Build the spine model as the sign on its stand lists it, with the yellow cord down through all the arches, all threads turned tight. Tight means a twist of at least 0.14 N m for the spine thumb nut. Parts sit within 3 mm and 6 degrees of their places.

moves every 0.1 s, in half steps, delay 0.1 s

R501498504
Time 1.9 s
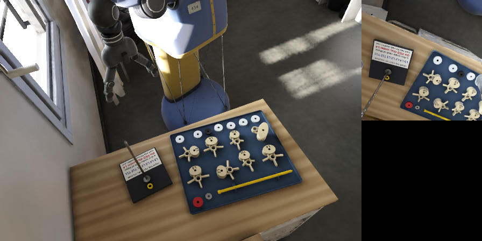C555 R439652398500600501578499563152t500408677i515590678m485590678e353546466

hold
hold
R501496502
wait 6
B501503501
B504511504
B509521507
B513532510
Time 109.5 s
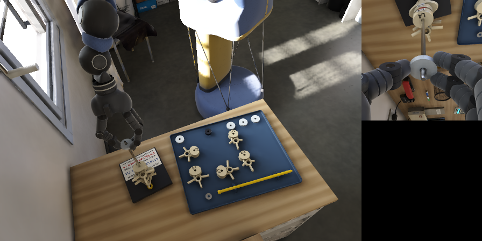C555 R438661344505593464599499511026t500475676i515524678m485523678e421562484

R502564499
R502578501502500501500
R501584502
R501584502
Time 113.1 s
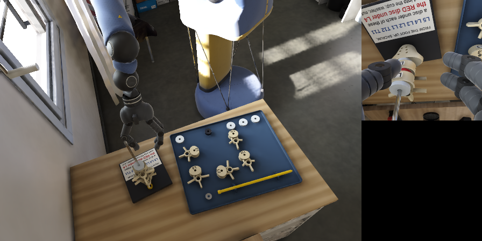C555 R451699363506594467599500517054t500461677i515537678m485538678e412574486

R606556477500488500500
R607550466500488500500
R598544463498490499500
R586538466498490499500
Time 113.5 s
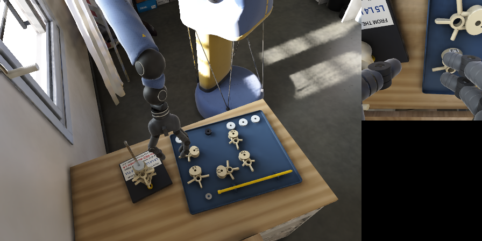C555 R473712357508594468597500525054t500461677i515537678m485538678e416583468

R568528475498492501500
R545518483498496501500
R525508491499498498500
R510500497499498498500
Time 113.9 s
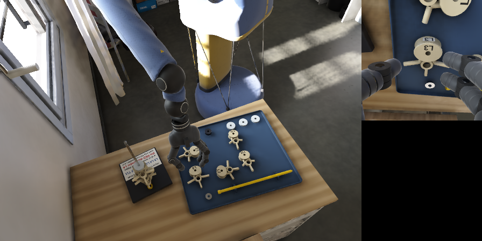C555 R486719351510594468596500530054t500461677i515537678m485538678e419589459

hold
hold
hold
R500520500500498500500
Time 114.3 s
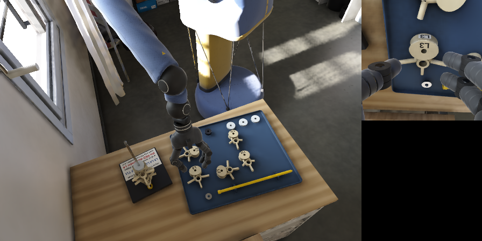C555 R487719351511594468595500530054t500461677i515537678m485538678e419589459

R500544500498496501500
R500550500
R501540502
R501522504500500500500
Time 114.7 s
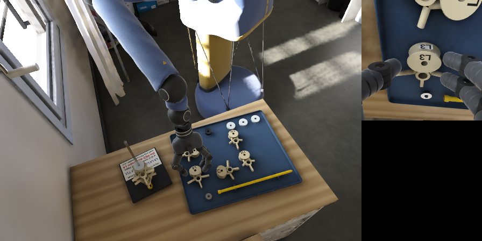C555 R487729350511594467595500532054t500461677i515537678m485538678e420593455

R501504504
hold
Rt500504500i500496500m500495500
Rt500505500i500495500
Rt500505500m500495500
